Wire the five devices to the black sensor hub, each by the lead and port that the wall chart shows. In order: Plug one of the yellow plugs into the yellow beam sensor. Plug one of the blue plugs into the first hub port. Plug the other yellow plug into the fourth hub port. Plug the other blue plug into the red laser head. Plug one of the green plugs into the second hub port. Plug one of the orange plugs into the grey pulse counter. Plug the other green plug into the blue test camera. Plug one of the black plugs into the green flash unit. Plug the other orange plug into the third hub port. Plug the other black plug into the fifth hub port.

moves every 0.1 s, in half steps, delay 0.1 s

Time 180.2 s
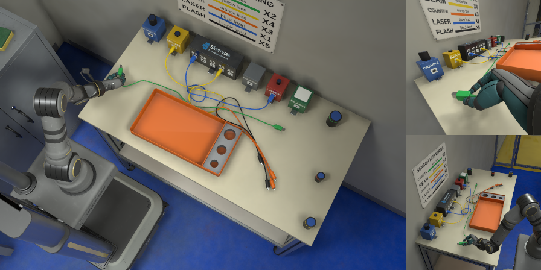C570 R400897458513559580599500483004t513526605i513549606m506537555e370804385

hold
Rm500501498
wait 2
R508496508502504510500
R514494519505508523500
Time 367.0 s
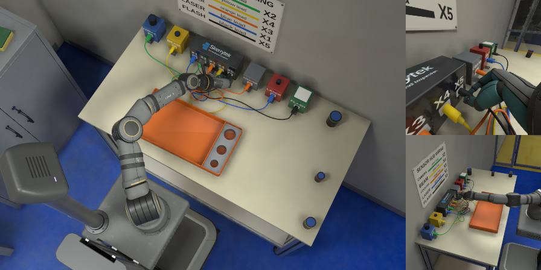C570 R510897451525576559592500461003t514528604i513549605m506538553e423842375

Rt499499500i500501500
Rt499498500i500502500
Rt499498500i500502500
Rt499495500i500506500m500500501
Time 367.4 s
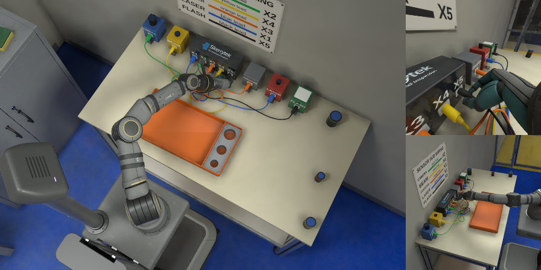C570 R510897451525576559592500461008t514525604i513551606m506538553e423842375

Rt499494500i499506500m500499505
Rt499496500i499505500
Rt500499500m499500505
R500496498
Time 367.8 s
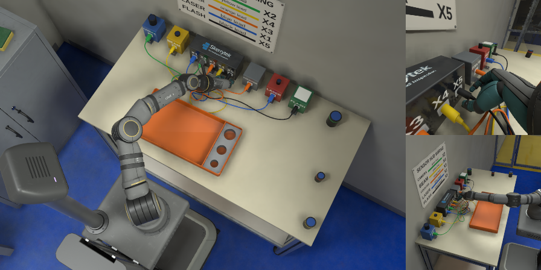C570 R510897451525577559592500461015t513520604i513557606m506537556e423842375

R496482493m500500502
R493466485m500500502
R487454476
R483452469m500500502
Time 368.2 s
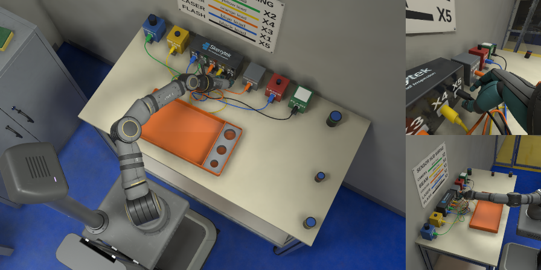C570 R510895450525576559592500461015t513520604i513558606m505537559e422840374

R482456465
R484462467
R489476478m500500501
R495488489
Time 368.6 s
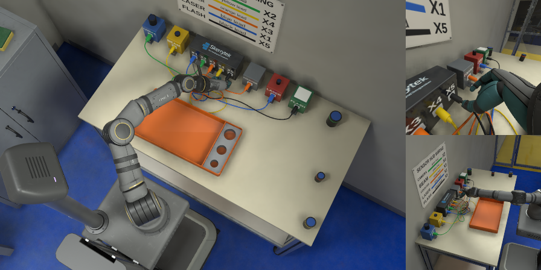C570 R507887444525576559592500461015t513520604i513558606m505537561e418833370

hold
Rm500499501
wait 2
Re494508501
Re489518505
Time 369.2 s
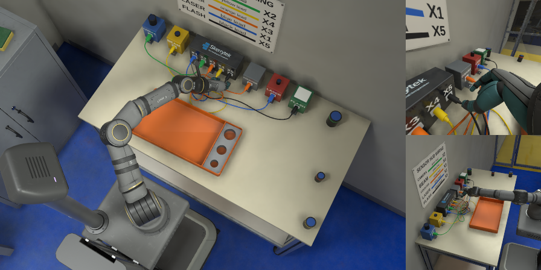C570 R506886443525576559592500461015t513520604i513558606m505536563e416832369

Re483528506
R502498500t500499500i500501500e483530506
R499480496t500494500i500507500e484518501
R496454493502502500500t500488500i500512500e484496491
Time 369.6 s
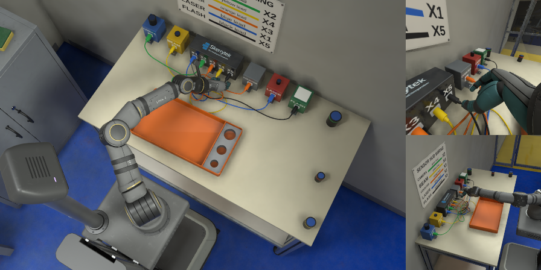C570 R506886443525577559592500461015t513520604i513559606m505536563e414836370

R488434472503504497500t500484500i500516500
R476426446503506497500t500482500i500517500
R466432421503506497500t500482500i500517499
R459444405504508499500t500485499i500514498
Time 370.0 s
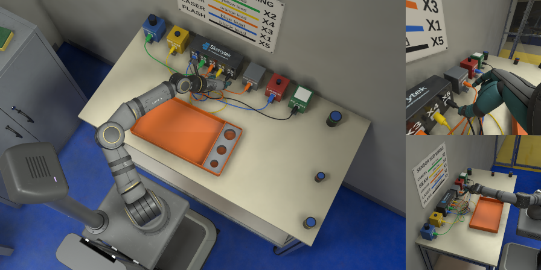C570 R503875437527575560591500459043t513502605i512578606m505536563e407830364

R455454397504508499500
R452460394504508499500
R452462394504508499500
R452462392503508497500
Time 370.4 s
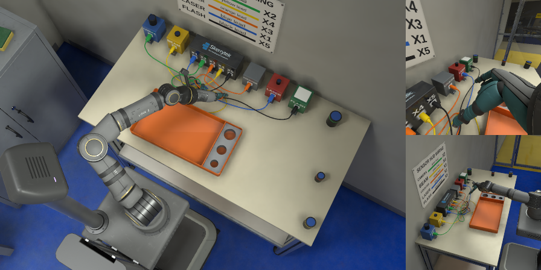C570 R496868422530573561590500456059t513490603i512588604m505536563e398825354

R454462395503508497500
R455464399503508497500
R462468412
R470474429502506500500
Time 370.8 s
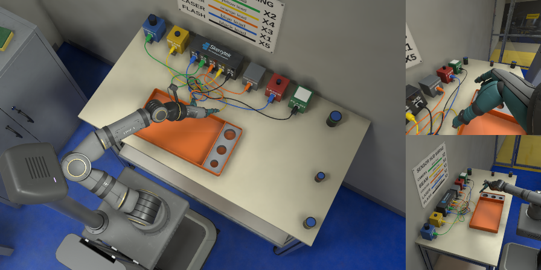C570 R488861404534571562588500452060t513490603i512588604m505536563e387824338

R482484455e473522463
R491492477
hold
hold
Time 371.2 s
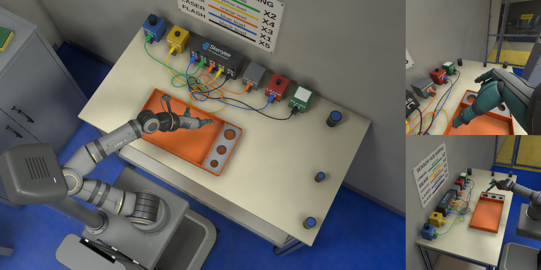C570 R484858395535570562587500450060t513490603i512588604m505536563e382827329

hold
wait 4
R504500501
hold
hold
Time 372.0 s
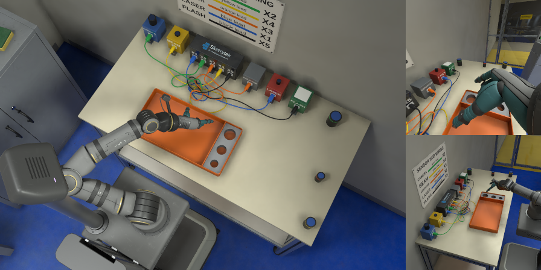C570 R484857395535570561587500450060t513490603i512588604m505536563e382828329

hold
hold
hold
hold
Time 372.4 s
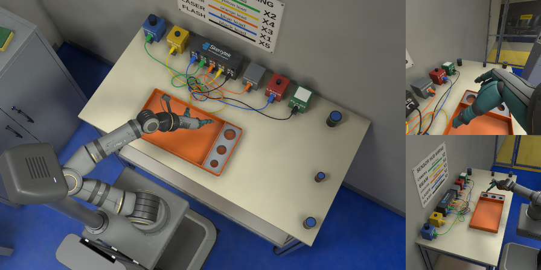C570 R484857395535570561587500450060t513490603i512588604m505536563e382828329

hold
hold
hold
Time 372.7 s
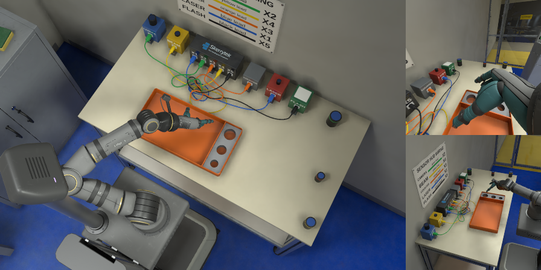C570 R484857395535570561587500450060t513490603i512588604m505536563e382828329

hold
hold
hold
hold
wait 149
done
